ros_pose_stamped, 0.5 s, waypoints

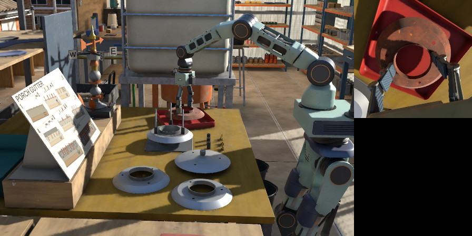R 586 -317 952, 0 0 -100, -50 -87 0, 92. Base. Camera 556 1664 1548, 3 -95 -31, -100 -4 1
pose: {position: {x: 0.5856, y: -0.3174, z: 0.9522}, orientation: {x: -0.966, y: 0.259, z: 0.001, w: 0.002}}
gripper: {position: 0.0921}
base: {forward: 0.0000, left: 0.0000, turn_left: 0.000}

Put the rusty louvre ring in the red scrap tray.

pose: {position: {x: 0.5847, y: -0.3157, z: 0.9165}, orientation: {x: -0.966, y: 0.259, z: 0.000, w: 0.002}}
gripper: {position: 0.0790}
